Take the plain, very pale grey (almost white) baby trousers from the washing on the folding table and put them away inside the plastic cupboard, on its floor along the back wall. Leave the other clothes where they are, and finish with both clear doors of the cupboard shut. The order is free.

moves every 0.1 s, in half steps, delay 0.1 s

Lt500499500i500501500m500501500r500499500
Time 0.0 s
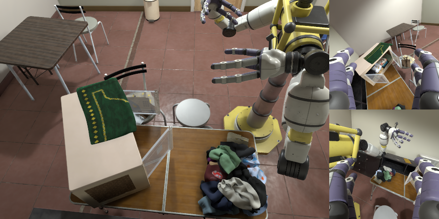C553 R580688568522507403405478477202t529383735i529616735m471616735r471384735e629776673 L555662428410529534543536583202t529617735i529383734m471383734r471617734e633741344

L495514496501498498500t500488500i500512500m500512500r500488500
L484538491504496495500i500512500m500512500
L473564485506494489500t500489500i500511500m500511500r500489500
L465582480508492486500t500494500i500511500m500511500r500489500
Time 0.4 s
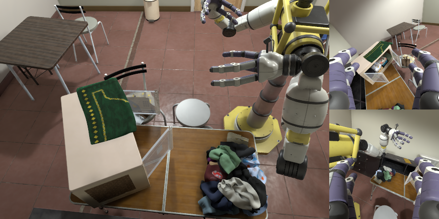C553 R580688568522507403405478477202t529383735i529616735m471616735r471384735e629776673 L552669426411532532542533584184t529605735i529395735m471395735r471605735e634747346

L462594477507490483500t500495500i500511500m500511500r500489500
L462598474507490483500t500495500i500511500m500511500r500489500
L462598474507490483500t500493500i500511500m500511500r500489500
L462598477507488483500t500492500i500511500m500511500r500489500
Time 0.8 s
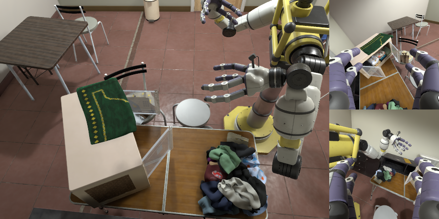C553 R580688568522507403405478477202t529383735i529616735m471616735r471384735e629776673 L545689421413539529540523589163t529597735i529408735m471408735r471592735e638763353

L462598477507486483500t500492500i500511500m500511500r500489500
L461598479507484483500t500492500i500511500m500511500r500489500
L458598479507482483500t500492500i500512500m500512500r500488500
L457596484506480485500t500491500i500512500m500512500r500488500
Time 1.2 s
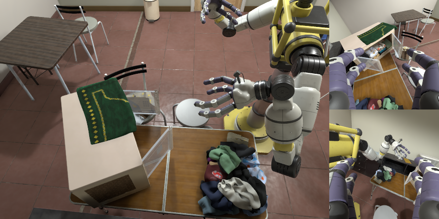C553 R580688568522507403405478477202t529383735i529616735m471616735r471384735e629776673 L537707417415547524534514593142t529588735i529420735m471420735r471580735e643773357

L457594488505476486500t500491500i500512500m500512500r500488500
L454598491505472486500t500490500i500511500m500511500r500489500
L453594493507468488500t500490500i500505500m500505500r500495500
L454594496507466488500t500490500i500504500m500504500r500496500
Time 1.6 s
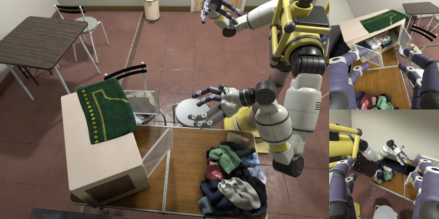C553 R580688568522507403405478477202t529383735i529616735m471616735r471384735e629776673 L526730413417555510516505599114t529575735i529435735m471435735r471565735e650779360

L453590500506464489500t500491500i500502500m500502500r500498500
L452586502504464491500t500501500
L453580503504464491500t500493499i500514498m500514498r500486498
L455578504503464490500t500495500i500501500m500501500r500499500e459440468
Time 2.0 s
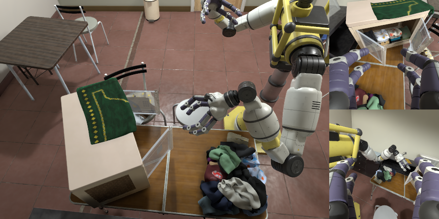C553 R580688568522507403405478477202t529383735i529616735m471616735r471384735e629776673 L517749412421561491489501599105t529569735i529439734m471439734r471561734e645777360

L454576506503466490500t500495500e454394441
L453572503504468491500t500498500e447378441
L451572496504472491500e444394459
L445570487503478492500e451424479
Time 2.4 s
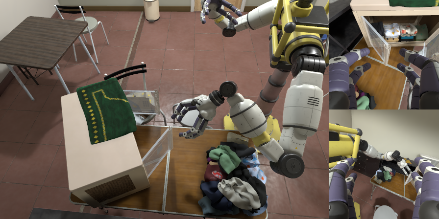C553 R580688569522507403405478477202t529383735i529616735m471616735r471384735e629776673 L507765412430566473464501593099t529563735i529438735m471438735r471562735e634756350

L439564475504486495500e467448488
L434554464505494496500e488476493
L446542455
L466530448e531488481
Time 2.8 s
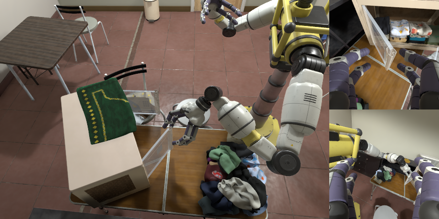C553 R580688568522507403405478477202t529383735i529616735m471616735r471384735e629776673 L495777405435569468457501590099t529563734i529438735m471438735r471562735e628751350

L495520446502504501500e549508484
L519508447502506501500e568536493
L536502447e576552499
L545498446500504500500e576538494
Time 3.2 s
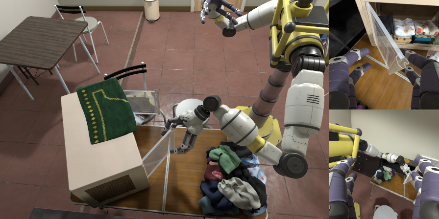C553 R580688569522507403405478477202t529383735i529616735m471616735r471384735e629776673 L497780395434569471460499592099t529563734i529438735m471438735r471563735e640756348

L545500449
L544500448498502499500
L542502446498502499500
L534500450498504499500
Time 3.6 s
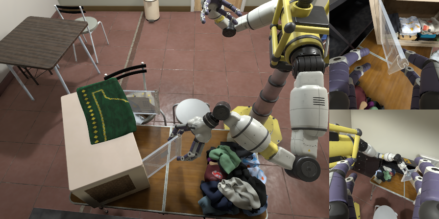C553 R580688569522507403405478477202t529383735i529616735m471616735r471384735e629776673 L506780384433570474463499593099t529563734i529438735m471438735r471563735e656761346

L529500454498502499500
L521500461500502497500
L519502464
L511500476498500499500
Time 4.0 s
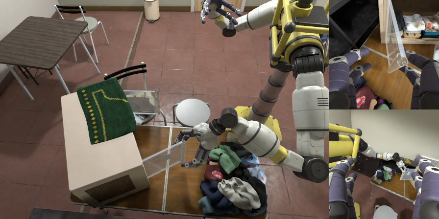C553 R580688569522507403405478477202t529383735i529616735m471616735r471384735e629776673 L512780375434571476466500594099t529563734i529438735m471438735r471563735e666764347

L506500489
hold
hold
hold
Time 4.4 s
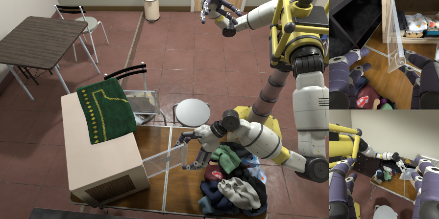C553 R580688568522507403405478477202t529383735i529616735m471616735r471384735e629776673 L512780374434571476466500594099t529562734i529438735m471438735r471563735e667764347

hold
L521500515
L547500530
L574500542
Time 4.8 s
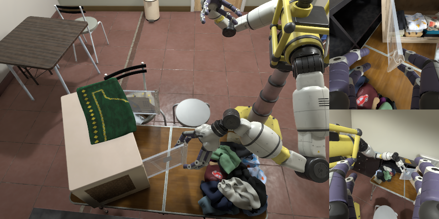C553 R580688568522507403405478477202t529383735i529616735m471616735r471384735e629776673 L517780377434571476466500594099t529562734i529438735m471438735r471563735e670766348

L586502541
L595502520502496497500
L596502491504494495500
L594504460504492491500
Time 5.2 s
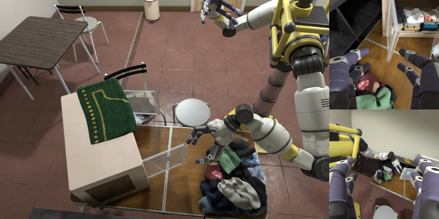C553 R580688569522507403405478477202t529383735i529616735m471616735r471384735e629776673 L536780381434571475464500593099t529563734i529438735m471438735r471563735e684772352

L587506440503490490500
L581506430503488490500
L582506429503486490500
L583506432503482492500
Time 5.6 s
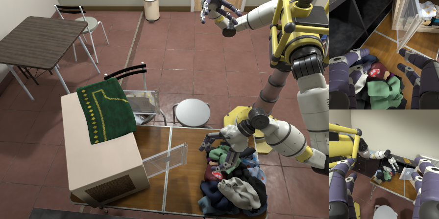C553 R580688569522507403405478477202t529383735i529616735m471616735r471384735e629776673 L554781368440575473458499591099t529562734i529438735m471438735r471563735e701776357

L581512433502478494500
L582518436500470493500
L581520440500464493500
L575524449499462494500
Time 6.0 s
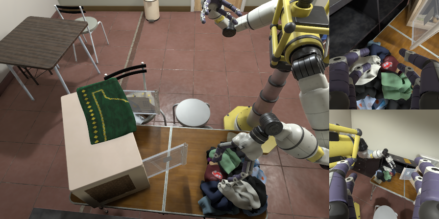C553 R580688568522507403405478477202t529383735i529616735m471616735r471384735e629776673 L571784354448578464441498581099t529562734i529438735m471438735r471563735e714779364

L569524454498460496500
L566526457500460497500e530484503
L557524463501464496500e527474490
L549520467501470496500e518480493
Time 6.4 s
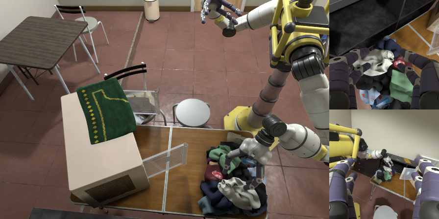C553 R580688568522507403405478477202t529383735i529616735m471616735r471384735e629776673 L584789346459578453424499565099t529562734i529438735m471438735r471563735e720780367

L534514478500478497500
L519508487
hold
L501500498500498497500
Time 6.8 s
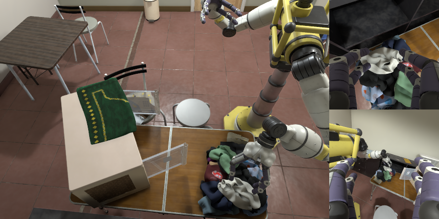C553 R580688568522507403405478477202t529383735i529616735m471616735r471384735e629776673 L591791341466579449416499555099t529562734i529438735m471438735r471563735e724778368

hold
hold
L496520495
L493542490
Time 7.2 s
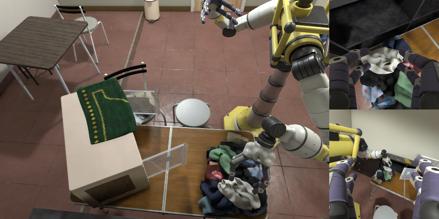C553 R580688569522507403405478477202t529383735i529616735m471616735r471384735e629776673 L590792341467579448416500554099t529562734i529438735m471438735r471563735e723778367

L491558486
L491560486
L491558488
L494554491
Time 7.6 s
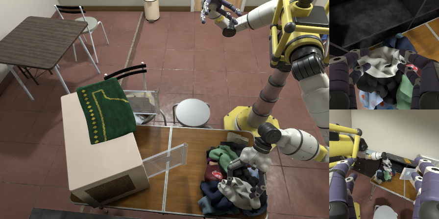C553 R580688569522507403405478477202t529383735i529616735m471616735r471384735e629776673 L588804338468579448416501554099t529562734i529438735m471438735r471563735e725779370

L496548495
L498544496
L498544496
L500540497e515512521
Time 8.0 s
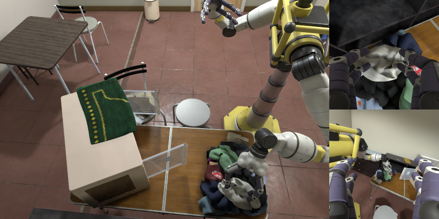C553 R580688568522507403405478477202t529383735i529616735m471616735r471384735e629776673 L587814337467579448416501554099t529562734i529438735m471438735r471563735e728781373

L500524500
hold
L500500500
Lt500495500i500505500m500505500r500495500
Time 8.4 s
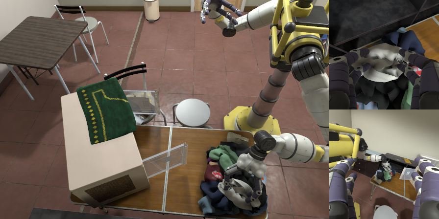C553 R580688569522507403405478477202t529383735i529616735m471616735r471384735e629776673 L587817337467579448416500554099t529562734i529438735m471438735r471563735e729782375

hold
Lt500495500i500505500m500505500r500495500
Lt500495500i500505500m500505500r500495500
Lt500495500i500505500m500505500r500495500
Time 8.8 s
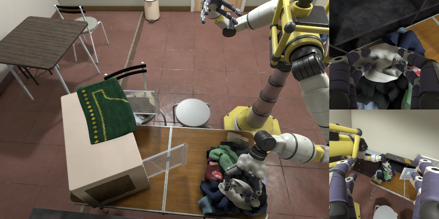C553 R580688569522507403405478477202t529383735i529616735m471616735r471384735e629776673 L587817336467579448416500554089t529557734i529443735m471442735r471558735e729782375

Lt500495500i500505500m500505500r500495500
Lt500495500i500505500m500505500r500495500
Lt500495500i500505500m500505500r500495500
Lt500495500i500505500m500505500r500494500
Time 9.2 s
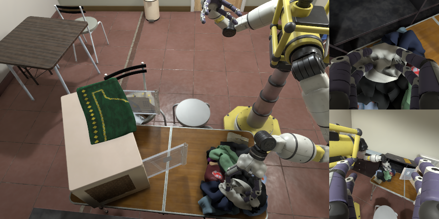C553 R580688568522507403405478477202t529383735i529616735m471616735r471384735e629776673 L587817336467579448416500554076t529550735i529448735m471447735r471553735e729782375

Lt500495500i500505500m500506500r500494500
Lt500495500i500506500m500506500r500494500
Lt500495500i500506500m500506500r500494500
Lt500495500i500506500m500506500r500494500
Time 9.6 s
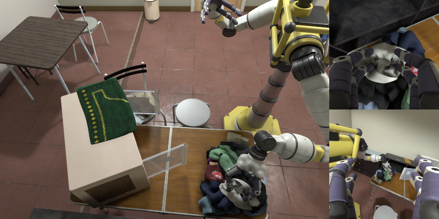C553 R580688568522507403405478477202t529383735i529616735m471616735r471384735e629776673 L587817336467579448416500554064t529544735i529455735m471453735r471548735e729782375

Lt500495500i500506500m500506500r500494500
Lt500495500i500506500m500506500r500494500
Lt500495500i500506500m500506500r500494500
Lt500495500i500506500m500506499r500494499
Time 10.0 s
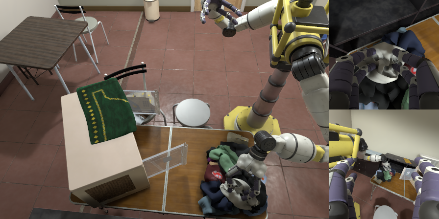C553 R580688568522507403405478477202t529383735i529616735m471616735r471384735e629776673 L587817336467579448416500554051t529538734i529462735m471459735r471542735e729782375

Lt500495500i500506500m500507499r500493499
Lt500495500i500506500m500506499r500494499
Lt500495500i500506500m500506500r500495500
Lt500495500i500506500m500505500r500495500
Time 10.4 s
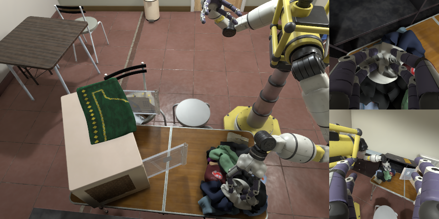C553 R580688568522507403405478477202t529383735i529616735m471616735r471384735e629776673 L587817336467579448416500554038t529532734i529469735m471464735r471536735e729782375

Lt500495500i500506500m500505500r500495500
Lt500495500i500506500m500506500r500494500
Lt500495500i500506500m500506500r500494500
Lt500495500i500506500m500506500r500494500
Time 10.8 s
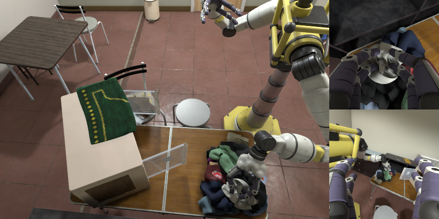C553 R580688568522507403405478477202t529383735i529616735m471616735r471384735e629776673 L587817336467579448416500554026t529527735i529475735m471468735r471532735e729782375

L500500500t500495500i500506500m500507499r500494499
Lt500495500i500506500m500507499r500493499
Lt500495500i500506500m500507499r500494499
Lt500495500i500506500m500506500r500494500
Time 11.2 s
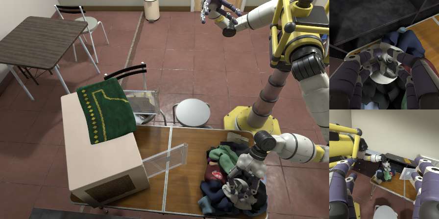C553 R580688568522507403405478477202t529383735i529616735m471616735r471384735e629776673 L587817337467579448416500554012t529520735i529483735m471474735r471526735e729782375

Lt500495500i500506500m500506500r500495500
Lt500495500i500506500m500506500r500495500
Lt500495500i500506500m500507499r500494500
Lt500495500i500506500m500507499r500494500
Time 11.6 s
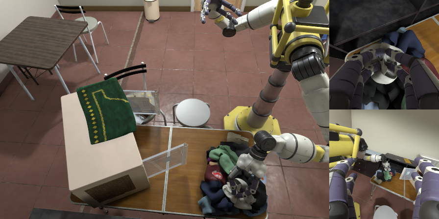C553 R580688568522507403405478477202t529383735i529616735m471616735r471384735e629776673 L587817337467579448416500554000t529514735i529489735m471479736r471522735e729782375

Lt500495500i500506499m500507499r500493499
Lt500494500m500507499r500492499
Lt500493499m500508499r500492499
Lt500493499m500508499r500492499
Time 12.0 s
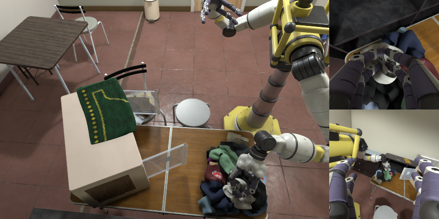C553 R580688568522507403405478477202t529383735i529616735m471616735r471384735e629776673 L587817337467579448416500554000t529511736i529490736m471482736r471518736e729782375

Lt500491496i500512495m500511496r500490496
Lt500481491i500528487m500526488r500475488
Lt500471485i500541478m500540479r500461480
Lt500469483i500545474m500543476r500458477
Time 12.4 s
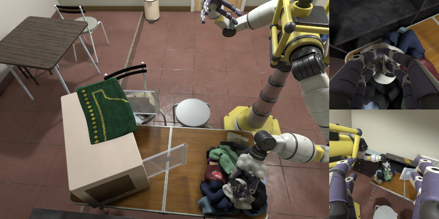C553 R580688568522507403405478477202t529383735i529616735m471616735r471384735e629776673 L587817337467579448416500554000t529509736i529490736m471484736r471514735e729782375

Lr500459478
L500498500m500542477
Lr500460478
hold
hold
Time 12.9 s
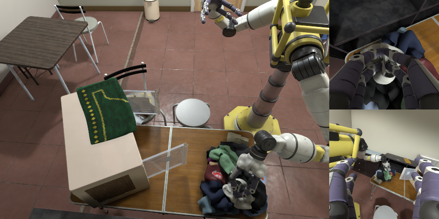C553 R580688568522507403405478477202t529383735i529616735m471616735r471384735e629776673 L587817337467579448416500554000t529509735i529490736m471485735r471514735e729782375

L500498500
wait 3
L498500499
L500498500
L500498500
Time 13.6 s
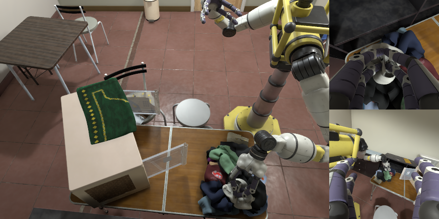C553 R580688568522507403405478477202t529383735i529616735m471616735r471384735e629776673 L587816337467579448416500554000t529509735i529490736m471485735r471514735e729782375

L500498500
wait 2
L500498500
hold
L500498500
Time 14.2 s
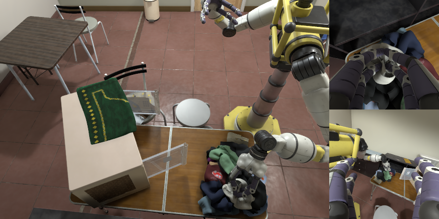C553 R580688568522507403405478477202t529383735i529616735m471616735r471384735e629776673 L587816337467579448416500554000t529509735i529490736m471485735r471514735e728782374

hold
hold
L500498500
hold
hold
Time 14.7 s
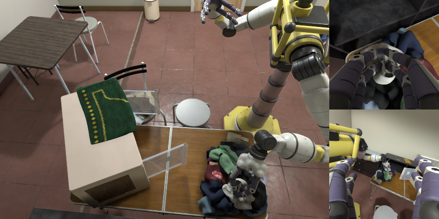C553 R580688568522507403405478477202t529383735i529616735m471616735r471384735e629776673 L587815337467579448416500554000t529509735i529490736m471485735r471514735e728782374

hold
L500498500
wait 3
L500498500
hold
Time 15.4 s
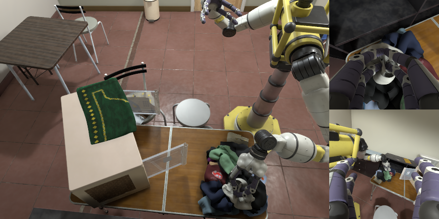C553 R580688568522507403405478477202t529383735i529616735m471616735r471384735e629776673 L587815337467579448416500554000t529509735i529490736m471485735r471514735e728782374

hold
L500498500
L498486499500502500500
L498474499
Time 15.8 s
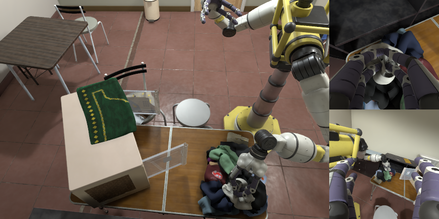C553 R580688568522507403405478477202t529383735i529616735m471616735r471384735e629776673 L587814337467579448416500554000t529509735i529490736m471485735r471514735e728781374

L497462498499504502500
L496454499499504502500
L494444498499504502500
L494440498498506499500
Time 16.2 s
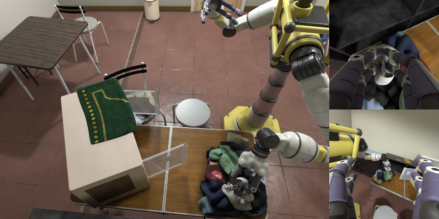C553 R580688568522507403405478477202t529383735i529616735m471616735r471384735e629776673 L586806336464578449418499557000t529509735i529490736m471485735r471514735e727779371

L494440498498506499500
L494446498499504502500
L496466499499502502500
hold
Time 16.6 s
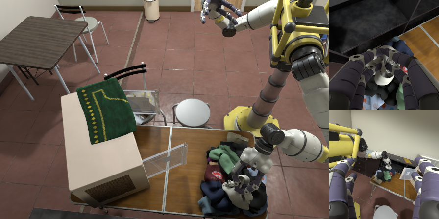C553 R580688569522507403405478477202t529383735i529616735m471616735r471384735e629776673 L585794336462578450420499560000t529509735i529490736m471485735r471514735e725776367

hold
hold
hold
hold
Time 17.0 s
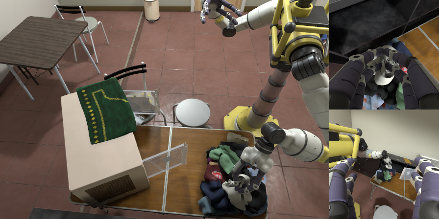C553 R580688568522507403405478477202t529383735i529616735m471616735r471384735e629776673 L585794336462578450420500560000t529509735i529490736m471485735r471514735e724776366

L500500500
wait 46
L500498500500502500500
L496494502499510502500
L492490504498518503500
L491486506498528506500
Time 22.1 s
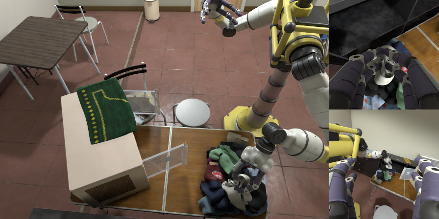C553 R580688568522507403405478477202t529383735i529616735m471616735r471384735e629776673 L584792337458577452424500565000t529509735i529490736m471485735r471514735e727775367

L488482509498534509500
L487480508498538509500e554492528
L487480508497540510500e540512540
L484480508497540510500e528530546
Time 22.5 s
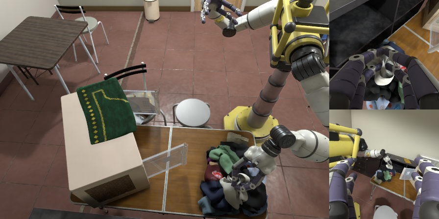C553 R580688569522507403405478477202t529383735i529616735m471616735r471384735e629776673 L581789339444574464443497582000t529509735i529490736m471485735r471514735e736773371

L484478511499538512500e526520536
L481478516499538512500e526500519
L475480524501538513500e511516523
L468482541503536517500e488544533
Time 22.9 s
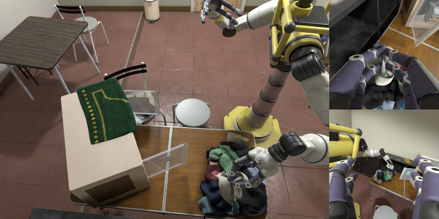C553 R580688568522507403405478477202t529383735i529616735m471616735r471384735e629776673 L576784343431570481469495595000t529509735i529490736m471485735r471514735e739776376

L460484558507532518500e482546531
L454488576511522518500e481540526
L450490588516512519500
L450496598519504519500
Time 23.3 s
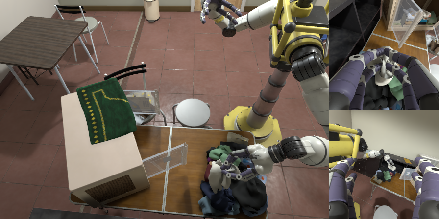C553 R580688568522507403405478477202t529383735i529616735m471616735r471384735e629776673 L566781359421561498486485598000t529509735i529490736m471486735r471514735e735784382

L452498599520502517500
L452498599520502517500
L451498600521502515500
L450498598521500515500
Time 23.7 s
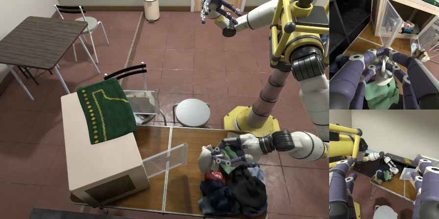C553 R580688568522507403405478477202t529383735i529616735m471616735r471384735e629776673 L555780379414551506489470595000t529508735i529490736m471486735r471514735e728796391

L450498598521500515500
L449498596521500515500
L445498599521498515500
L443498597521496513500e444562586
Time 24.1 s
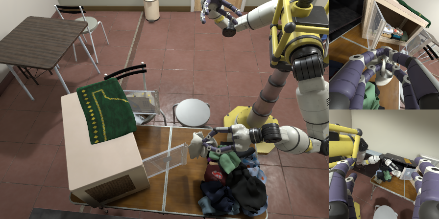C553 R580688568522507403405478477202t529383735i529616735m471616735r471384735e629776673 L544779400409541511491456589000t529508735i529490736m471486735r471514735e719808404

L442496596521496513500e437562595
L440496595522494511500e434558603
L438496591522492511500
L434494593523490509500
